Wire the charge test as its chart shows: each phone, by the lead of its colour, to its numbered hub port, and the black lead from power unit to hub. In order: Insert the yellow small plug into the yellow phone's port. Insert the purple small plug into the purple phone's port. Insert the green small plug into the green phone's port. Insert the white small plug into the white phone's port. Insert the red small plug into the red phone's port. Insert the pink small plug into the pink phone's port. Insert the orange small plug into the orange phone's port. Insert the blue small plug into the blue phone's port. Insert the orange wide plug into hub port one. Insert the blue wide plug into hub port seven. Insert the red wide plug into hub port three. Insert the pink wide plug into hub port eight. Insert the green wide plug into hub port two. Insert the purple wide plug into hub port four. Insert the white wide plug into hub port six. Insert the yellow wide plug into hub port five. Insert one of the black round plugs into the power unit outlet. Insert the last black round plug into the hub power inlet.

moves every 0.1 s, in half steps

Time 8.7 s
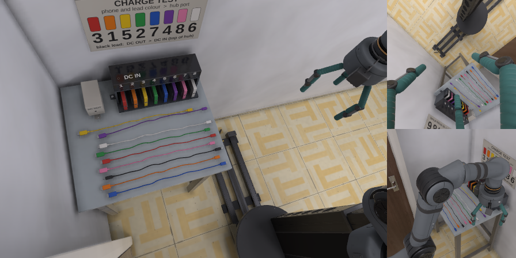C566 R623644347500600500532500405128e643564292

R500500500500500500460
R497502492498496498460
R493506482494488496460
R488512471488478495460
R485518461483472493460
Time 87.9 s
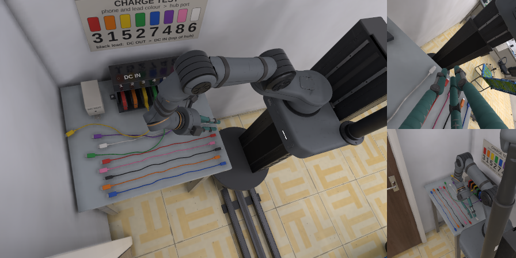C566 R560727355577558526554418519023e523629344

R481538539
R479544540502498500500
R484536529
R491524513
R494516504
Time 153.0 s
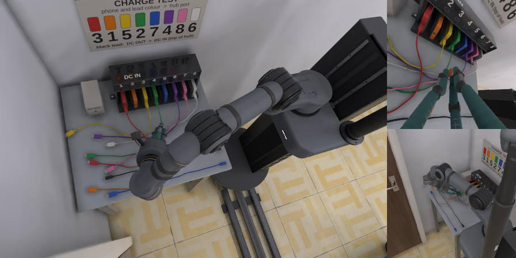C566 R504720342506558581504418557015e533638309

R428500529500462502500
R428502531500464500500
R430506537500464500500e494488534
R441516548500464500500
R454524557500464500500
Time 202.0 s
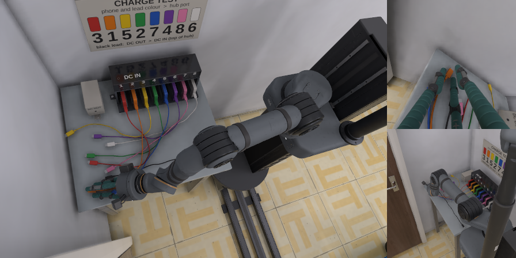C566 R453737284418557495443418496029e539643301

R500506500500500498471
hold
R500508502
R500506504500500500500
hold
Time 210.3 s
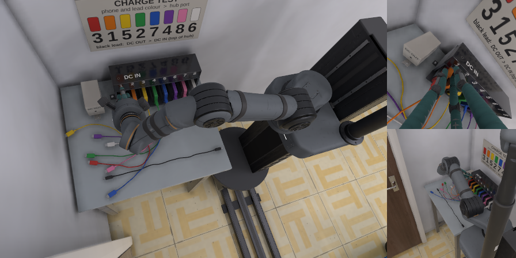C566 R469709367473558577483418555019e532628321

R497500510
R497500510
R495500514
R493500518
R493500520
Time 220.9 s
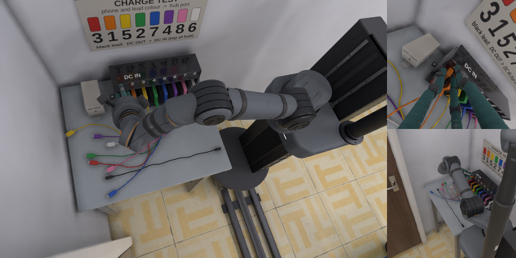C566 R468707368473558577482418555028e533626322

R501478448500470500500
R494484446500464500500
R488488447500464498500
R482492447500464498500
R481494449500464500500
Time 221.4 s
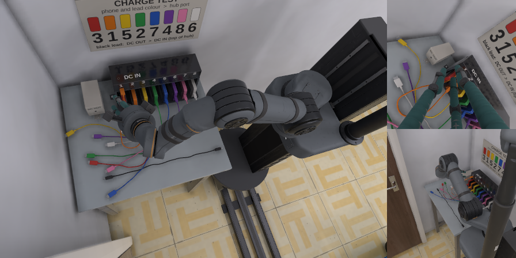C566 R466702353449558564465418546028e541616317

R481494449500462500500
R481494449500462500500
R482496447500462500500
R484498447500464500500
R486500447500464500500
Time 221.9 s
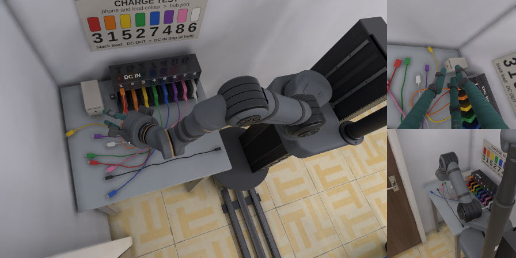C566 R462701338430557543452418530028e546611316

R488504447500462500500
R492510446500462500500
R496512446498462500500
R498514446498462500500
R501516448500462500500
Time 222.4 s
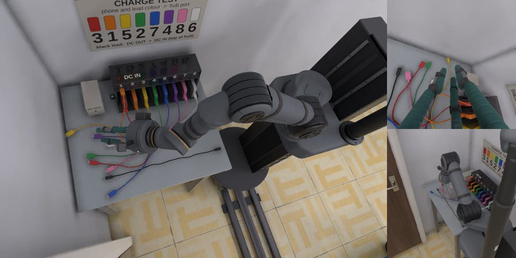C566 R461704324420557517444418512028e548610318

R500518446500462500500
R502520448498462500500
R502520448498460500500
R501518450498460500500
R499516448500462500500
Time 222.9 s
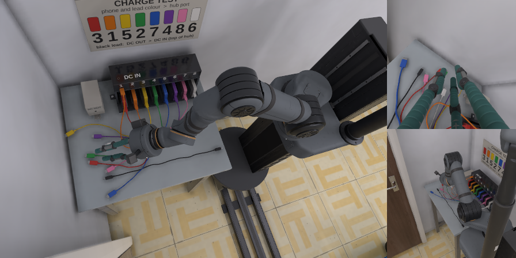C566 R462709309419557488443418491028e544612323

R501518448500462500500
R500520446498460500500
R499522450498462500500
R497528454500462500500
R499534458500462500500
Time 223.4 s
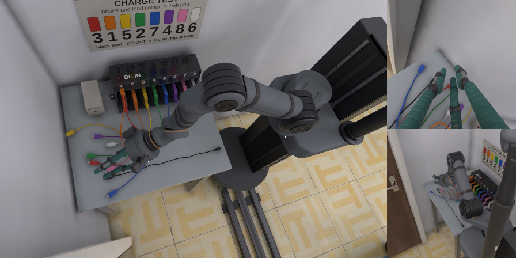C566 R462714297427558464448418474028e536617328

R498538472498472500500
R497538488498486502500
R498526496498494502500
hold
R500500500
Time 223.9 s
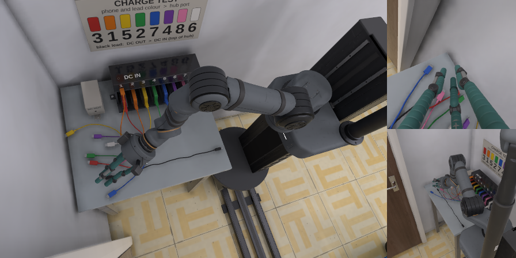C566 R462723292434557452454418466028e531625331

hold
hold
R505508492500498500500
R513518485500496500500
R519522481500496500500
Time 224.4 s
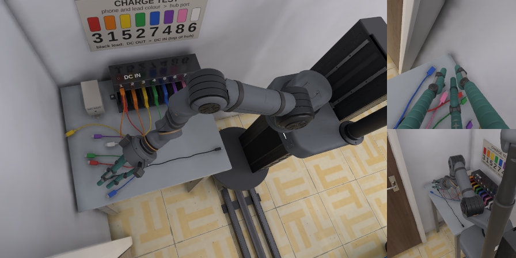C566 R464725290434557450455418465028e530627330

R521524481500496498500
R524532476500494498500
R526542474500494500500
R523540480500496500500
R513526491500498500500
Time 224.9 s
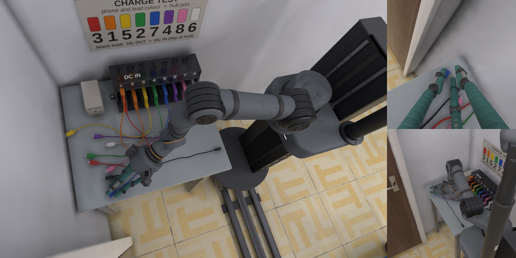C566 R470735284437557448456418463028e530634326

R506516500
R502512502
R502510500
R500508500502500500472
R500506500
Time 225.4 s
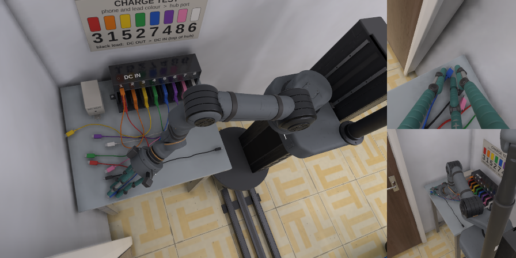C566 R471737284437558448456418463028e529637326

R500506500
hold
hold
hold
hold
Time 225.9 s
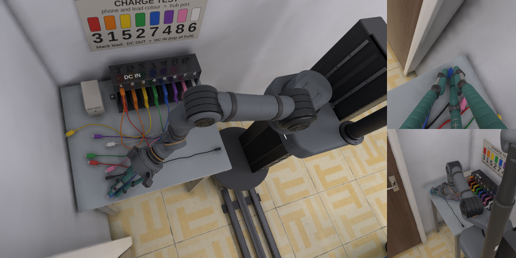C566 R471738284437558448456418463019e529637326

hold
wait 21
R500478500500504500500
R502452500500510500500
R502424498500522500500
R506412500500534500500
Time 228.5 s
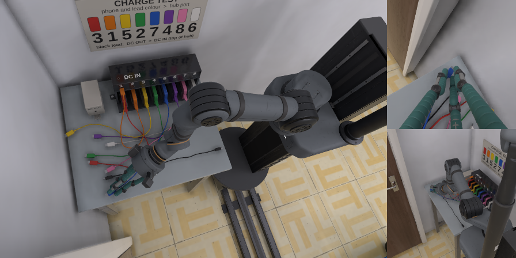C566 R471728284433558453453418467019e534628322

R517414515500538500500
R528424534500540500500
R540448555500540502500
R549472569502540502500
R553486575502540502500
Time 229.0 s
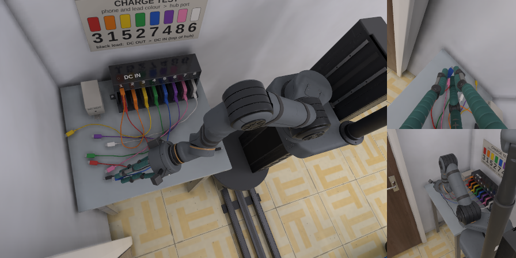C566 R480711295421557479444418486019e550611314

R553492575502540500500
R553492577502540500500
R553492577502542500500
R553492577502542500500
R555494576502540500500
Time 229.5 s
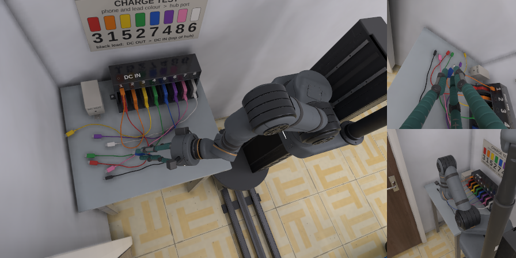C566 R494709315419558508443418506019e559608311

R553492577502540502500
R551492577500542502500e534494492
R553492577502542500500
R553492577502540500500e528494498
R551492579502540500500e526494504
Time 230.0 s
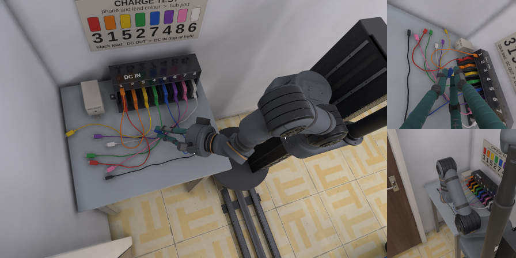C566 R508707335427557537449418526019e567606310

R551492579500540500500e519496509
R551492577500540500500e509494509
R551492577502540500500
R551492577502540500500e503498514
R551492577502540500500e507496520
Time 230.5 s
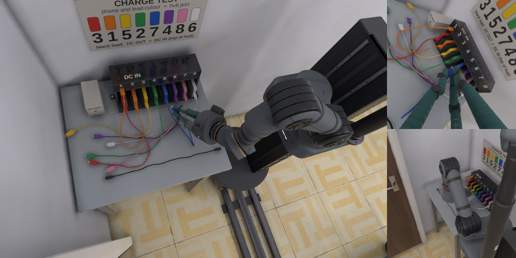C566 R522705356444557560461418542019e570604314

R549494579502540500500
R544498581500540500500
R528508584500540500500
R512518583502536500500
R497524568502524500500
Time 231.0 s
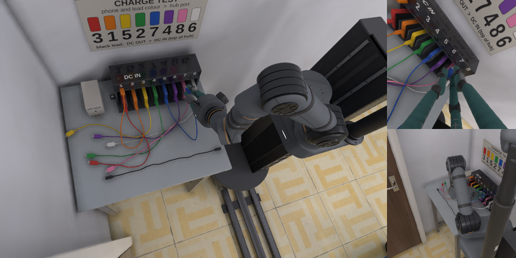C566 R531705376467557575477418553019e564605323

R491522547500512500500
R493512522
hold
hold
hold
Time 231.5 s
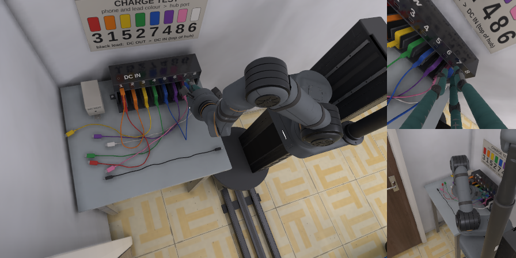C566 R529709385473557578482418554019e559608328

hold
hold
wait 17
R500500504
R499500508
R499500510
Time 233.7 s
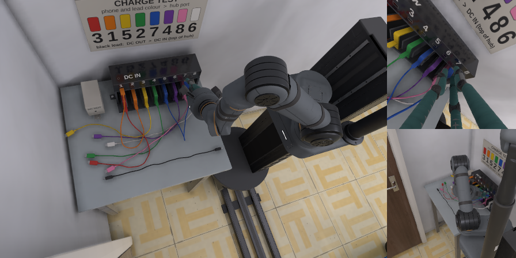C566 R529709386473557578482418554019e559608329

R499500510
R499500508
R497500508
R497500508
R497500510
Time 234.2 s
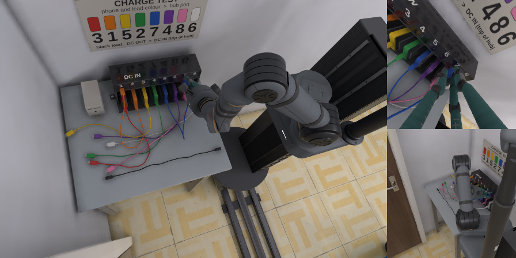C566 R528709388473557578481418554019e559608331

R497500510
R497500512
R495500514500500502500
R495502516
R495502518
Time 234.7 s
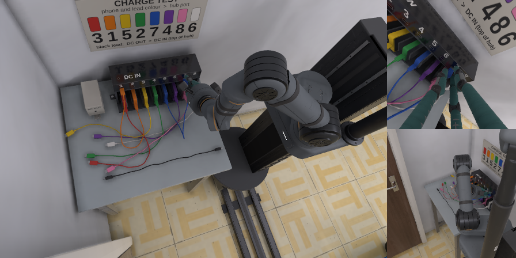C566 R528709389473558577482418555019e559608332

R493502520
R492502525
R493500522
R500500502500500500500
hold
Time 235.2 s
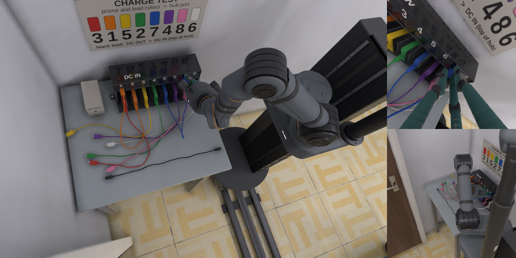C566 R528709390473558577481419555019e559608334

hold
hold
hold
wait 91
R498500504502500500510
R500500504502502500509
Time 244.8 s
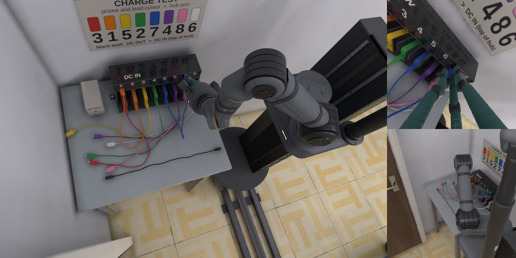C566 R528709390473558577481418555020e558608333

hold
hold
hold
R501492490500498500500
R502480470500496500500
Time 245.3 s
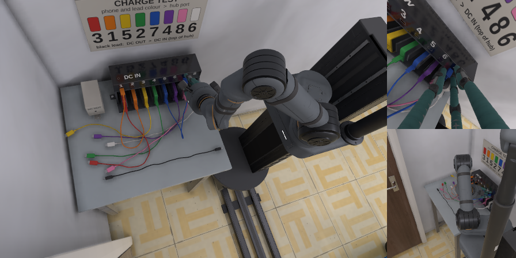C566 R528708390473557577482418554028e559608332

R482474447500488500500
R452478435500478500500
R423484433500470500500
R410490438500468500500
R406494442500468500500
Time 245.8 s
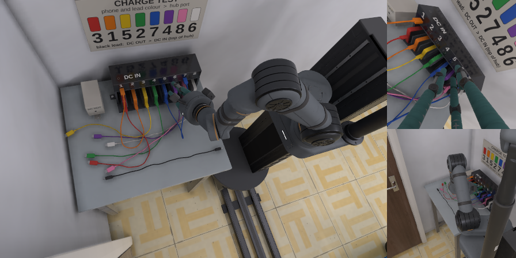C566 R516703375460557571472418550028e562604323

R406494444500466500500
R406494444500466500500
R406494442498466500500
R406496442498466500500
R408496444498466500500
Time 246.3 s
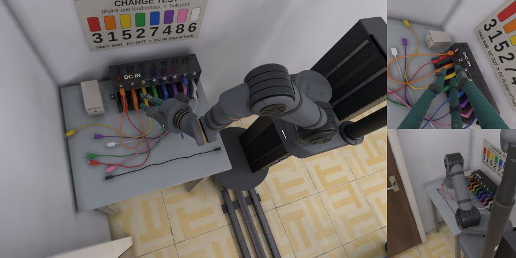C566 R488701358439557555457418538028e558605321

R410502440498466502500
R411510436500466502500
R417522431500466500500
R423530427498466500500
R427536427498466500500
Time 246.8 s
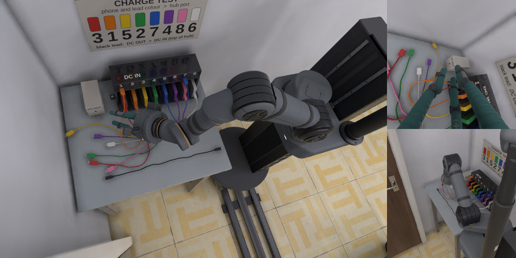C566 R468705342427557537448418525028e550612320

R429538427498466500500
R431544428498466500500
R435554434498466502500
R453556451498472502500
R478550475498484500500
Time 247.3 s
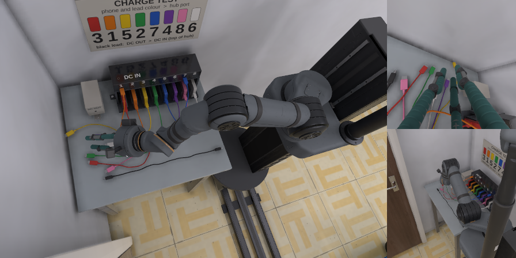C566 R449718322419557513443418508028e540626319

R493534492
R500516498
hold
hold
R500502498500498500500
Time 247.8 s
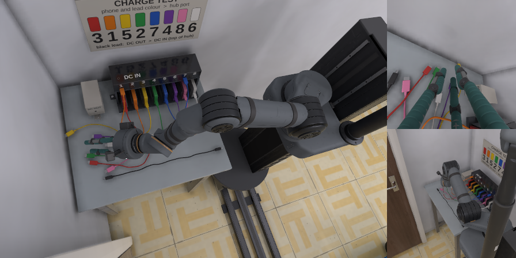C566 R448723321419557510443418507028e538630320

R501510488500496500500
R501520478500494500500
R502524470500492500500
R502526470500492500500
R504534466498492500500
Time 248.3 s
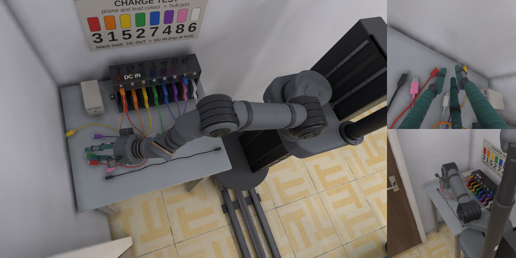C566 R449728315418557505443418503028e538634318

R506542464498492500500
R506538472500494500500
R505524486500496500500
R504514496
R502510500
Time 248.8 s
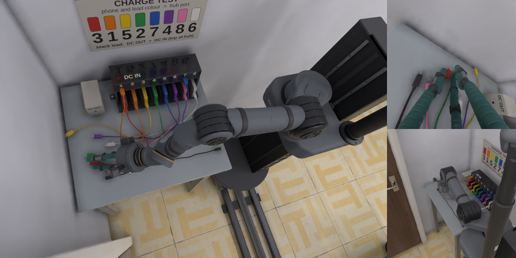C566 R450736309418557502443418501028e537641315

R500510500
R500510500500500500472
hold
R502506500
hold
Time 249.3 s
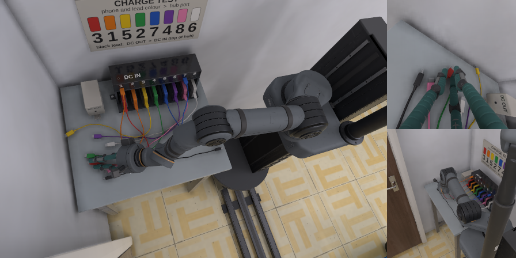C566 R450738309418557501443418501021e537643315

hold
hold
hold
hold
hold
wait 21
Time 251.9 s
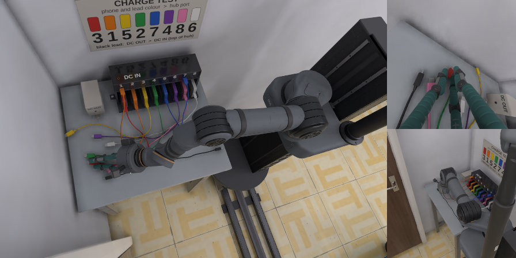C566 R450738309418557501443418501019e537643315

R504478498500504500500
R512450497500510500500
R528422494502522500500
R548410497502532500500
R570418497502538500500
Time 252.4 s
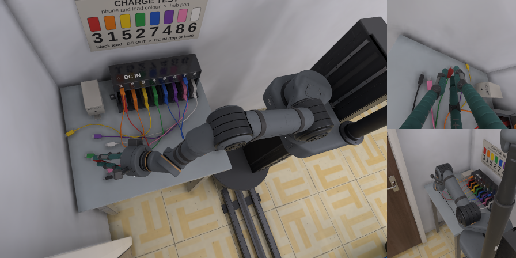C566 R458721308420557515444418511019e544630309

R588436504502540500500
R601452511502542500500
R602462525502542500500
R591468548504542500500
R577472571504542500500
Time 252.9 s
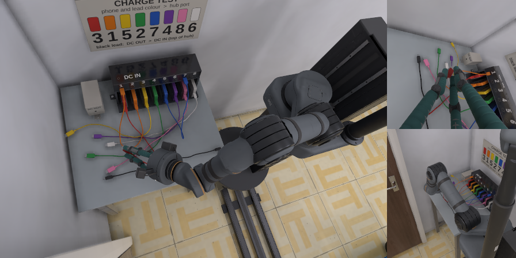C566 R481711313429558540450418529019e559616298

R554476591502542500500
R537480604502542500500
R523484611502542500500
R516486613502540500500
R512488613502540500500
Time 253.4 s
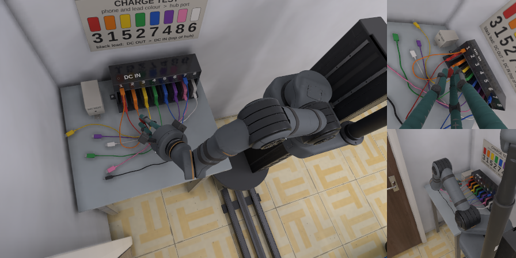C566 R491705344451557565465418546019e557612305

R508494614500540500500
R500504612500540500500
R493514605500536500500
R487520579502524500500
R487520551502510502500
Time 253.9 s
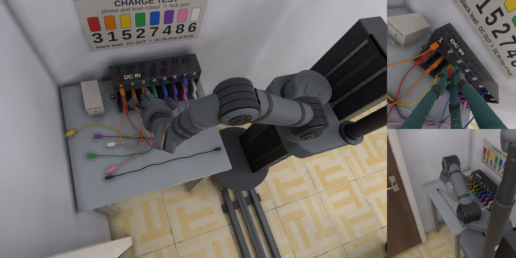C566 R490708370473557577480418554019e545617319

R493510522
R498502506
hold
hold
hold
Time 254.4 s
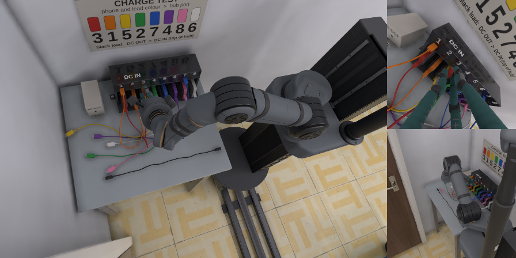C566 R489709372472557577481418554019e543618321

hold
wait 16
R500500502
R500500504498500500500
R501500508
R499500508498500500500
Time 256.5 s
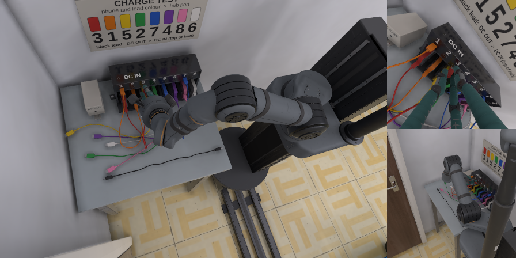C566 R489709373472558577481418554019e543618322

R499500508498500500500
R497500508
R497500510
R497500510
R497498510
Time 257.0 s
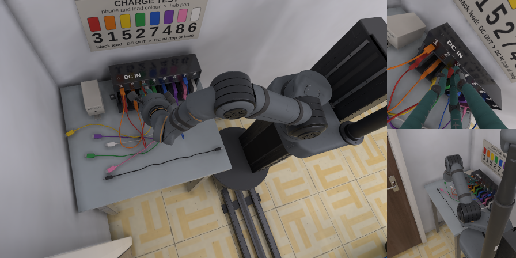C566 R489709375472558576481419555019e543617323

R497498512
R495500514
R495500516
R493500518
R493500522
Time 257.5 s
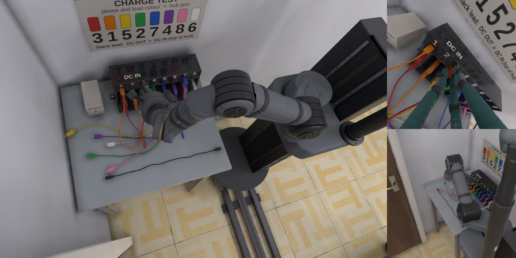C566 R488709375472559576480419556019e542617324

R492500525
R492500529
R492500527
R498500502502500500500
hold
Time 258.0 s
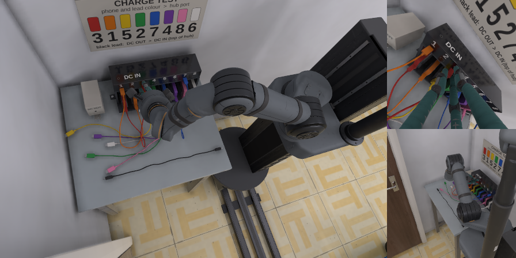C566 R488709377472560575480420556019e542617325

hold
hold
hold
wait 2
R500500504
hold
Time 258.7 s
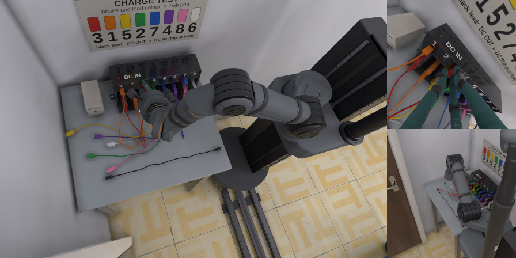C566 R488709377472559576480419556019e542617325

hold
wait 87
R500500504502500502510
R500500504502500502509
hold
hold
